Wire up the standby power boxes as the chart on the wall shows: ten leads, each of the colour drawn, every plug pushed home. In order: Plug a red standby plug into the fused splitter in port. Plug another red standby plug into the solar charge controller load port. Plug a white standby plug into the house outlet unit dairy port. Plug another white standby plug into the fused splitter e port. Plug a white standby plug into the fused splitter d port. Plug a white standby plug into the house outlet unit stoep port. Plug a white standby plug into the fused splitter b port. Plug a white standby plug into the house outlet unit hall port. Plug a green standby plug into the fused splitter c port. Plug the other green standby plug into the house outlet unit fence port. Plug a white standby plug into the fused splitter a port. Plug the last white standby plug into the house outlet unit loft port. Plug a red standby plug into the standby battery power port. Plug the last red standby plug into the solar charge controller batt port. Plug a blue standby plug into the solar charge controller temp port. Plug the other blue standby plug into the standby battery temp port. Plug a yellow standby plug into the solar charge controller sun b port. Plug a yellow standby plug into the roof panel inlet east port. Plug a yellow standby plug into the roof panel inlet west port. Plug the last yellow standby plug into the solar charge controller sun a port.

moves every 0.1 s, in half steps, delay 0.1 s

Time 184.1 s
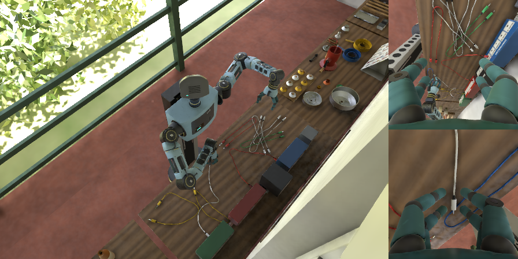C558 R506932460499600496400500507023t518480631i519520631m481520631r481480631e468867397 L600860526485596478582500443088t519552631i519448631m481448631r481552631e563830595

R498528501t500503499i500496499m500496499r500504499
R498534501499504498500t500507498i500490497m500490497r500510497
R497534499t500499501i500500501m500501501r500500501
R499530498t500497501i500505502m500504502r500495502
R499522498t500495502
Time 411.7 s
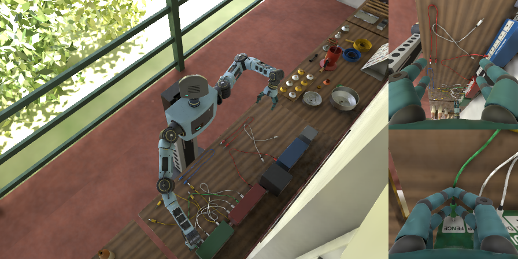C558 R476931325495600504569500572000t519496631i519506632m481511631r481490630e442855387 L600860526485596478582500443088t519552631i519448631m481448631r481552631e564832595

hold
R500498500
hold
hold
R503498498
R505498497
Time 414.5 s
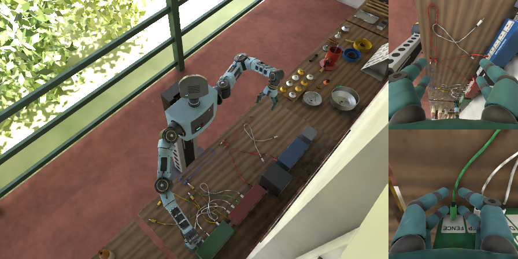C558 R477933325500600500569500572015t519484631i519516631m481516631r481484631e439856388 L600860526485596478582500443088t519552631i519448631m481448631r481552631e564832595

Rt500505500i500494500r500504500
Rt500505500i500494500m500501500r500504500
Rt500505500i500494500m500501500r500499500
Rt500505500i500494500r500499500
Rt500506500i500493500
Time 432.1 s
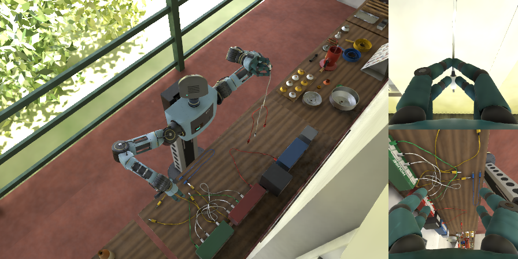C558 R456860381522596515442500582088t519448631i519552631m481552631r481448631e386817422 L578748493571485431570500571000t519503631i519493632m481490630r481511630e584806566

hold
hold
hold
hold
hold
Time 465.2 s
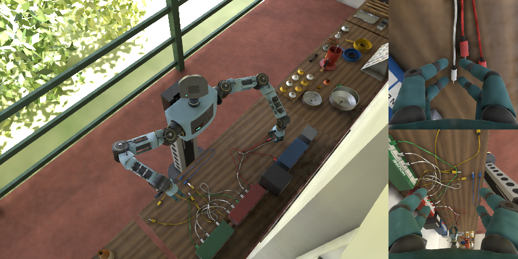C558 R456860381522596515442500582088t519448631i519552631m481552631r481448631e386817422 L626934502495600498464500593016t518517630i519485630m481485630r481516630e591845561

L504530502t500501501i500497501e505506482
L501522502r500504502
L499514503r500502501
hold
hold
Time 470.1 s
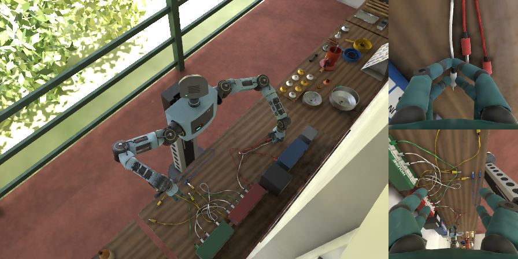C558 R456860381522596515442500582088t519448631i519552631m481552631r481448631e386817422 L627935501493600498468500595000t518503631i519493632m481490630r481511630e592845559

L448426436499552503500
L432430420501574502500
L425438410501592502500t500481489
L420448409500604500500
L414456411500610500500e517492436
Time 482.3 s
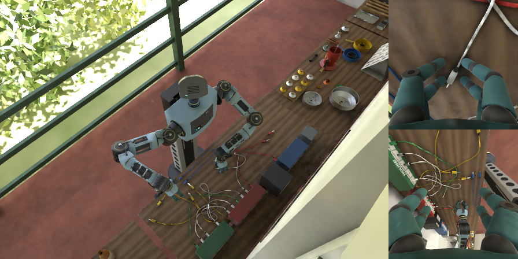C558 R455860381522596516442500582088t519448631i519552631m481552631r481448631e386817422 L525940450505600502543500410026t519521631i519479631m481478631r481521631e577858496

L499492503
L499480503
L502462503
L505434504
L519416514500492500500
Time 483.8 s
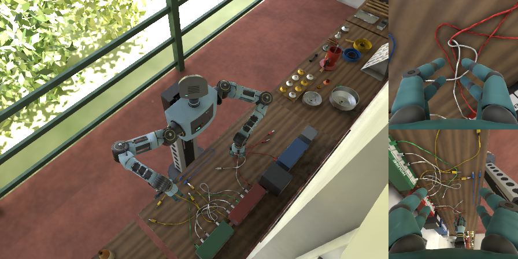C558 R455860381522596516442500582088t519448631i519552631m481552631r481448631e386817422 L554921468500600505600500497027t519521631i519479631m481479631r481521631e594849526

L579500553500388500500
L579500553502388499500
L581500552502388499500e495482583
L581500552500388500500e491478580
L579500553500388500500
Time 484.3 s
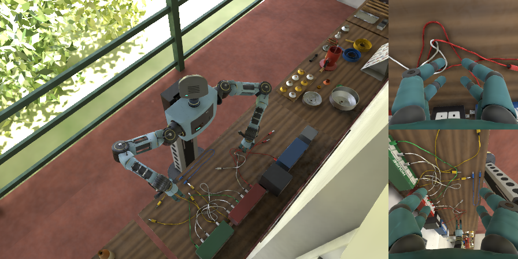C558 R455860381522596516442500582088t519448631i519552631m481552631r481448631e386817422 L570921478496600503572500569027t519521631i519479631m481479631r481521631e595847545

L579500553500388500500
L577500554500388500500
L583502555500388500500
L593508560500390500500
L596518563502402499500
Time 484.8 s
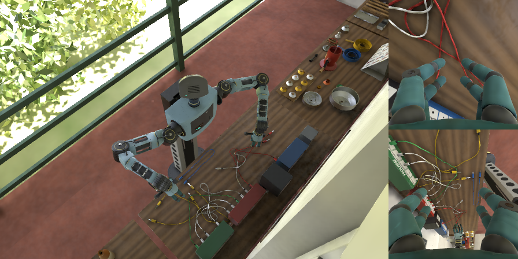C558 R456860381522596516442500582088t519448631i519552631m481552631r481448631e386817422 L587921489494600500501500600027t519521631i519479631m481479631r481521631e592843561

L587536557502428499500
L566548545501456497500
L543550529499478498500
L524540518
hold
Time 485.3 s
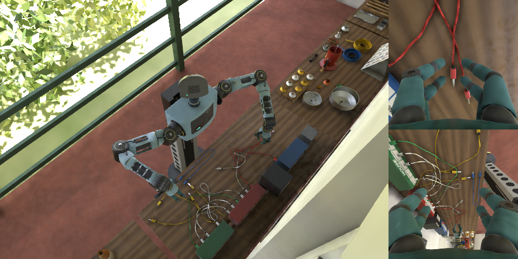C558 R456860381522596515442500582088t519448631i519552631m481552631r481448631e386817422 L602929498495600498460500592027t519521631i519479631m481479631r481521631e589843567

L503510505
hold
hold
hold
L499508498
L502518496499498503500
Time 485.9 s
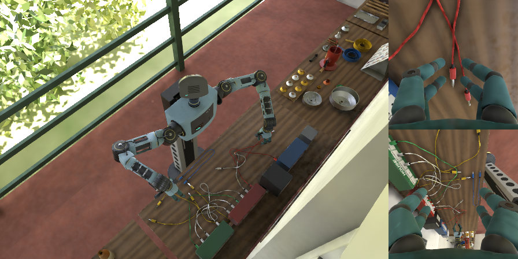C558 R456860381522596515442500582088t519448631i519552631m481552631r481448631e386817422 L603931498495600498460500592027t519521631i519479631m481479631r481521631e589843567

L503528493497498507500
L504534495497498509500
L501534497497498507500
L500530500
L498522501
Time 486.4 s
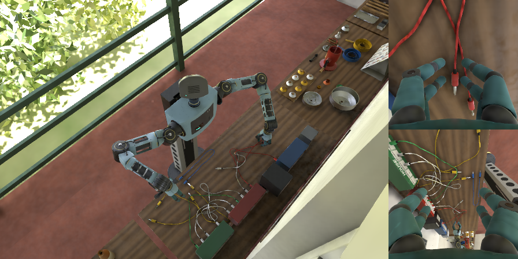C558 R456860381522596515442500582088t519448631i519552631m481552631r481448631e386817422 L603937497491600496459500591027t519521631i519479631m481479631r481521631e590846564

L498514501
hold
hold
hold
Lt500495500i500506500m500505500r500495500
hold
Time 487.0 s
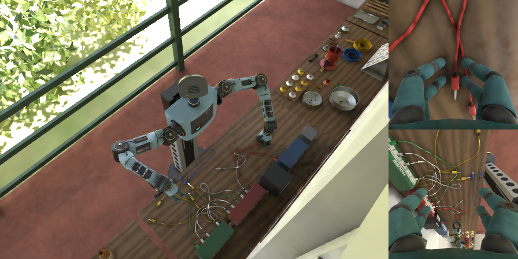C558 R455860381522596515442500582088t519448631i519552631m481552631r481448631e386817422 L603940497491600496458500591027t519521631i519479631m481479631r481521631e590847563

Lt500495500i500506500r500495500
Lt500495500i500506500m500505500r500495500
Lt500495500i500506500m500505500r500495500
Lt500495500i500506500m500505500r500495500
Lt500495500i500506500m500505500r500495500
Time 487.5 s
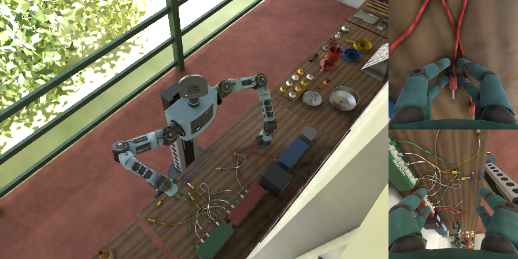C558 R455860381522596515442500582088t519448631i519552631m481552631r481448631e386817422 L603940497491600496458500591008t519513631i519488632m481485631r481515631e590847563

Lt500495500i500506500m500505500r500499500
L499504503t500495500i500505500m500500499
Lt500498499i500504498m500505498r500495498
Lt500491496i500514493m500516494r500484494
Lt500484491i500525485m500527487r500473487
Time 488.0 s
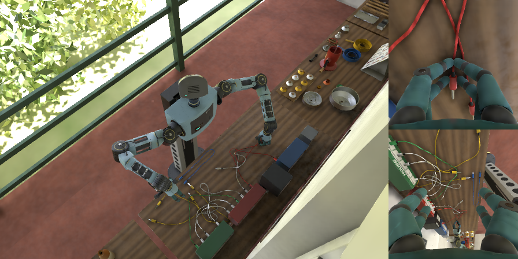C558 R455860381522596516442500582088t519448631i519552631m481552631r481448631e386817422 L603940497491600496458500591000t519508631i519494632m481486631r481514631e590847563

Lt500480488i500530479m500532481r500467481
hold
Li500529480
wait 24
L501486502
L502466499
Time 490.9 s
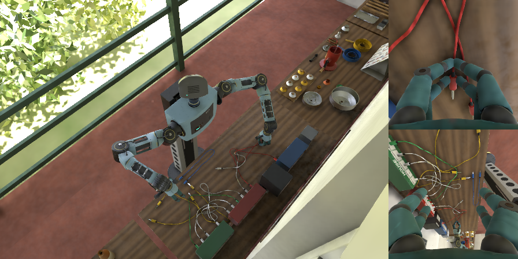C558 R455860381522596516442500582088t519448631i519552631m481552631r481448631e386817422 L603940497491600496458500591000t519506630i519496631m481488631r481512631e590847563

L501432494498504501500
L495404489500514500500e500466514
L487376480501540497500
L479358473502568496500
L473348470503592493500
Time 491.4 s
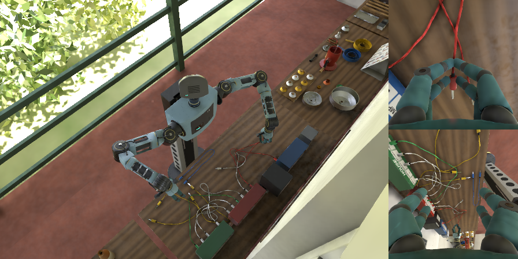C558 R456860381522596515442500582088t519448631i519552631m481552631r481448631e386817422 L603926495491600496466501594000t519506630i519496631m481488631r481512631e589842566

L469346468502606492500
L467350469499610488500
L467356472494608484500
L469362475490598478500
L473366477487586473500
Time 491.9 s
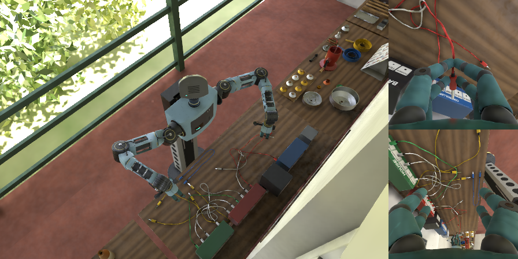C558 R456860381522596516442500582088t519448631i519552631m481552631r481448631e386817422 L597896489498600500533501594000t519506630i519496631m481488631r481512631e590836565

L478370478484562472500
L482372481481540472500e496468505
L488374482478520471500
L492374484473508470500
L493374486469504468500
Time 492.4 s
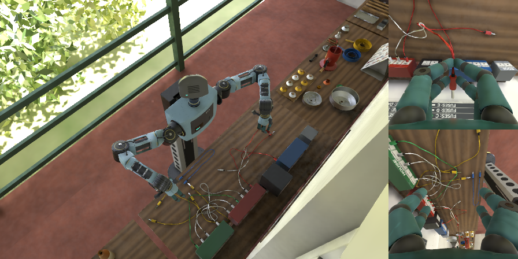C558 R456860381522596516442500582088t519448631i519552631m481552631r481448631e386817422 L593869484515598486569500573000t519506630i519496631m481488631r481512631e590831566

L493374486468502466500
L493374486468500466500
L494374484466500467500
L493374486466500467500
L491374489466500467500e498474497
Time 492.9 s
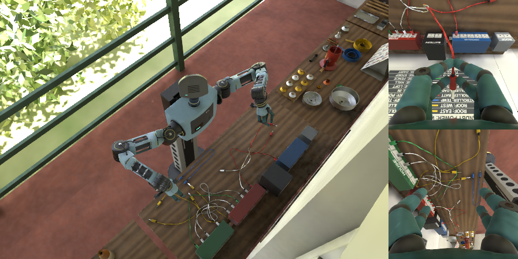C558 R456860381522596516442500582088t519448631i519552631m481552631r481448631e386816422 L593843480536586465570500572000t519506630i519496631m481488631r481512631e589826567

L486374493468500466500e498470494
L480374499469500468500
L475376505469500468500
L467378512470500470500
L460382520471500471500
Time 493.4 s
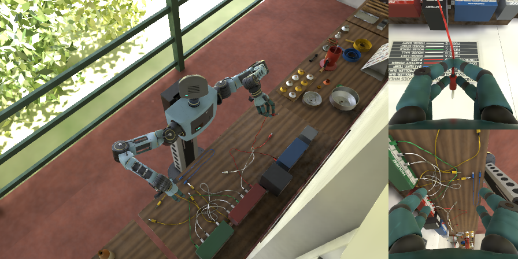C558 R456860381522596515442500582088t519448631i519552631m481552631r481448631e386817422 L590818478554566448570500572000t519506630i519496631m481488631r481512631e589820566

L453386527472500473500
L452398530476500475500
L455414530479500480500
L463434525484500484500
L473454521488500489500
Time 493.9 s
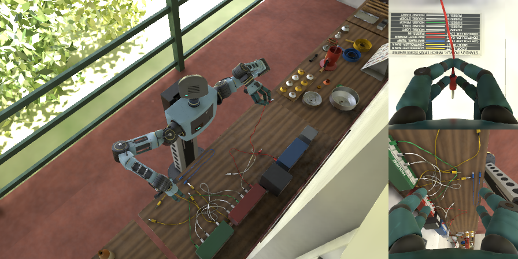C558 R456860381522596516442500582088t519448631i519552631m481552631r481448631e386817421 L582795482564545438570500572000t519506630i519496631m481488631r481512631e589814563

L485472513
hold
hold
hold
hold
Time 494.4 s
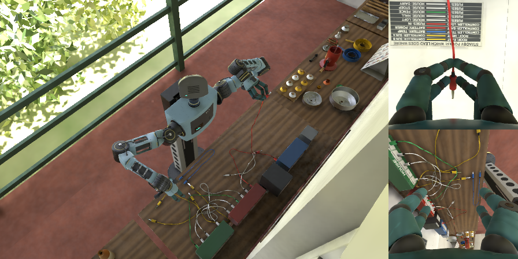C558 R456860381522596516442500582088t519448631i519552631m481552631r481448631e386817421 L579789484566539435570500572000t519506630i519496631m481488631r481512631e588811562

hold
hold
L499502506
hold
hold
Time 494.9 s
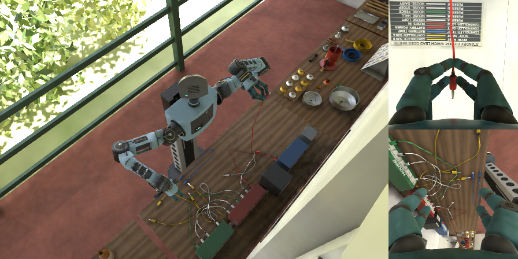C558 R456860381522596516442500582088t519448631i519552631m481552631r481448631e386817421 L579789484566539435570500572000t519506630i519496631m481488631r481512631e588811562

hold
hold
hold
hold
hold
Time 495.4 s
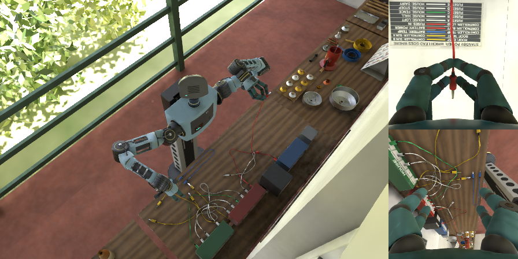C558 R456860381522596516442500582088t519448631i519552631m481552631r481448631e386817421 L579789484566539435570500572000t519506630i519496631m481488631r481512631e588811563

hold
hold
L501486504498500497500
L501472509494500494500e496494508
L503454515491500489500
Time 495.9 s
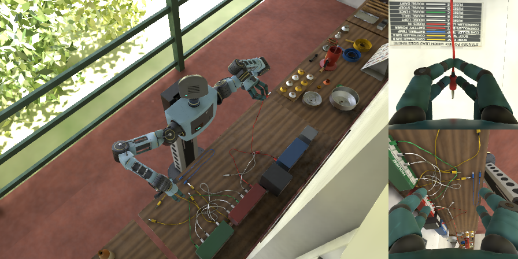C558 R456860381522596516442500582088t519448631i519552631m481552631r481448631e386817421 L579789484566538435570500572000t519506630i519496631m481488631r481512631e588811563

L505440518486500486500
L506430520482500481500
L506426520478500478500
L506424520477500477500
L507424522477500477500
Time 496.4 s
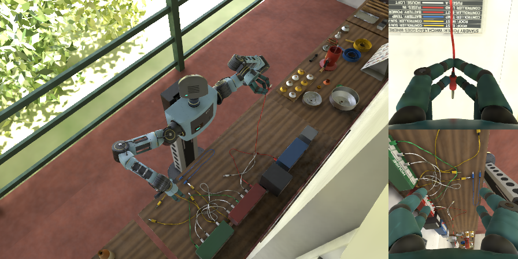C558 R456860381522596516442500582088t519448631i519552631m481552631r481448631e386817422 L580777487569525432570500571000t519506630i519496631m481488631r481512631e587810564

L507424522477500477500
L507426522477500477500
L507426522476500475500
L506426520476500475500
L505432518477500477500
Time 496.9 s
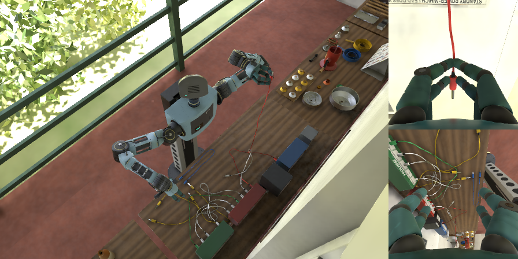C558 R456860381522596516442500582088t519448631i519552631m481552631r481448631e386817422 L582761490571503430570500571000t519506630i519496631m481488631r481512631e586810565

L504440517482500481500
L504450514486500486500
L503462512491500489500e496498505
L501476509
hold
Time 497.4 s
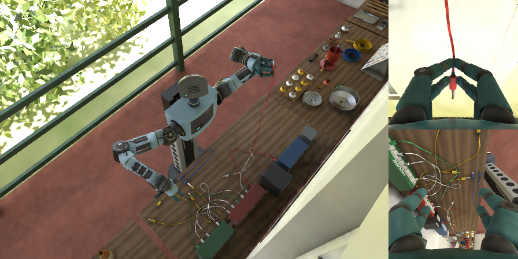C558 R456860381522596515442500582088t519448631i519552631m481552631r481448631e386817422 L583749493571487430570500571000t519506630i519496631m481488631r481512631e586810566

hold
hold
L499498503
hold
hold
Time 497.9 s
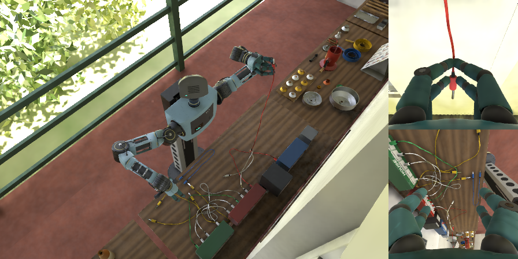C558 R456860381522596515442500582088t519448631i519552631m481552631r481448631e386817421 L583748494570485431570500571000t519506630i519496631m481488631r481512631e586810566

hold
hold
hold
hold
hold
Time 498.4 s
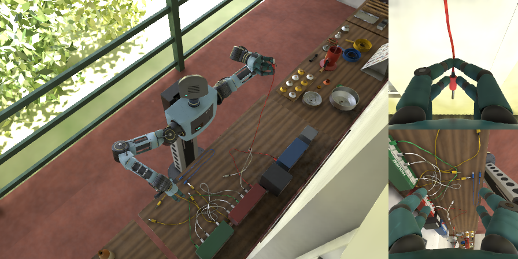C558 R456860381522596515442500582088t519448631i519552631m481552631r481448631e386817421 L583747494570485431570500571000t519506630i519496631m481488631r481512631e586810566

hold
hold
hold
hold
hold
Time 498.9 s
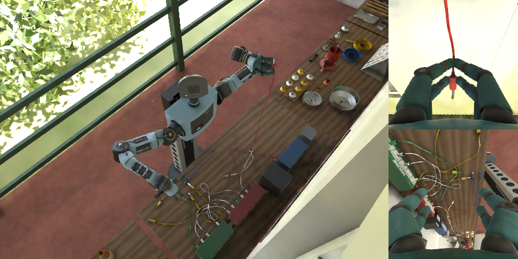C558 R456860381522596515442500582088t519448631i519552631m481552631r481448631e386817421 L583747494570485431570500571000t519506630i519496631m481488631r481512631e586810566

hold
hold
hold
hold
R520510508500502500500t500502500i500498500m500498500r500502500
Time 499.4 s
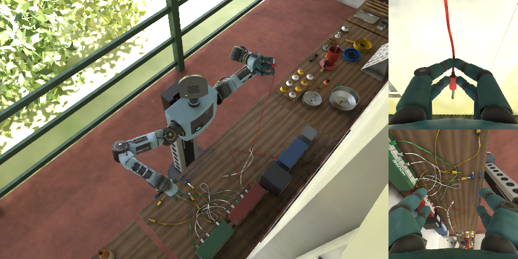C558 R456860381522596515442500582088t519448631i519552631m481552631r481448631e386817421 L583747494570485431570500571000t519506630i519496631m481488631r481512631e586810566

R542524515500508500500t500511500i500488500m500488500r500511500
R573542526498522501500t500511500i500488500r500511500
R596556532498540504500t500511500i500488500m500489500r500511500
R611564539497568507500t500511500i500488500m500489500r500511500
R617568542497592507500t500511500i500488500m500488500r500511500 L499500503
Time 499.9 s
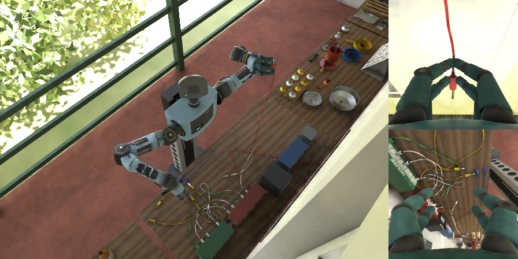C558 R463864383522597514448500585068t519458631i519542631m481543631r481457631e388818417 L583747494570485431570500571000t519506630i519496631m481488631r481512631e586810566

R616566543497608507500t500512500i500488500m500488500r500512500
R608562543497614507500t500512500i500488500m500488500r500512500
R599558544500618507500i500489500m500488500r500512500
R593556548502620506500t500507498i500490498m500490498r500510498
R586556553502620506500t500504500i500496500m500495500r500505500e627610431
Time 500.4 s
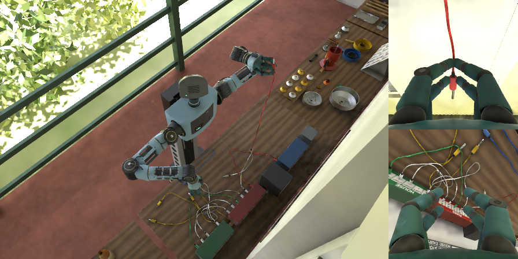C558 R487879391517598497519500598031t519477631i519524631m481525631r481475632e402831399 L583748494570485431570500571000t519506630i519496631m481488631r481512631e586810566

R581556559504618507500t500507498i500490497m500490497r500510497
R576556562506618506500t500513495i500481492m500481492r500520492
R572556565508618504500t500499501i500502501m500501501r500499501
R570556564508618504500e621566493
R568558565509618503500t500493503r500489504e611550500
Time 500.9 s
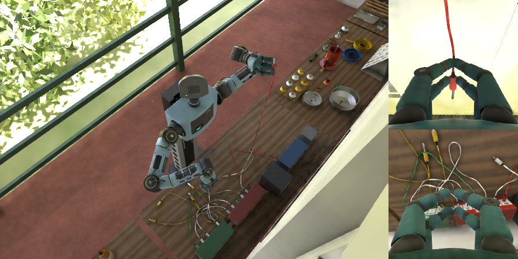C558 R504891402506599491586500552005t519488628i519509627m481509627r481491627e428852388 L583748494571485431570500571000t519506630i519496631m481488631r481512631e586810566

R567558564510618501500e599532504
R568558562511618498500e587534511
R568556562509618496500r500499500
R568556562510618493500m500501500
R567558564510618493500
